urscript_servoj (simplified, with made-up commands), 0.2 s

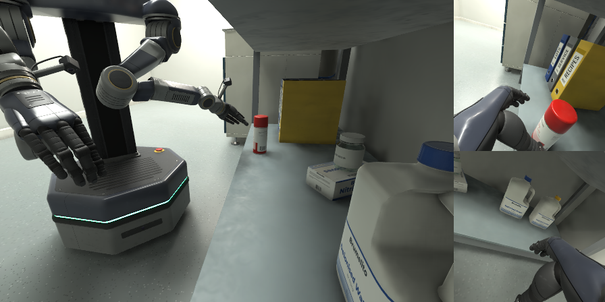R joints -5 24 3 108 17 -92 -14, 503 -114 220, 5 12 -99, 91 40 9, 96, tips 15 -12 123, 21 106 124, 4 106 125, -13 107 122, -28 104 102. L joints -50 57 138 122 -64 -20 98, 182 501 158, 37 68 -63, 88 -47 0, 96, tips 15 9 124, 21 -102 125, 4 -104 125, -13 -103 122, -28 -103 103. Torso joints 109. Camera 927 -91 374, -78 52 -36, 56 83 -1
right: servoj([-0.0868, 0.4172, 0.0593, 1.8773, 0.3047, -1.6115, -0.2405])
right: rq_move(0)
right: set_thumb([0.015, -0.012, 0.123])
right: set_index([0.021, 0.106, 0.124])
right: set_middle([0.004, 0.106, 0.125])
right: set_ring([-0.013, 0.107, 0.122])
right: set_little([-0.028, 0.104, 0.102])
left: servoj([-0.8693, 0.9875, 2.4116, 2.1349, -1.1195, -0.3462, 1.7067])
left: rq_move(0)
left: set_thumb([0.015, 0.009, 0.124])
left: set_index([0.021, -0.102, 0.125])
left: set_middle([0.004, -0.104, 0.125])
left: set_ring([-0.013, -0.103, 0.122])
left: set_little([-0.028, -0.103, 0.103])
set_torso([0.109])

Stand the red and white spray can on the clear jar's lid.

left: servoj([-0.7490, 0.9253, 2.3427, 2.0087, -1.1614, -0.3271, 1.7257])
left: rq_move(9)
left: set_thumb([0.015, 0.005, 0.125])
left: set_index([0.021, -0.100, 0.126])
left: set_middle([0.004, -0.105, 0.125])
left: set_ring([-0.013, -0.101, 0.122])
left: set_little([-0.028, -0.101, 0.104])
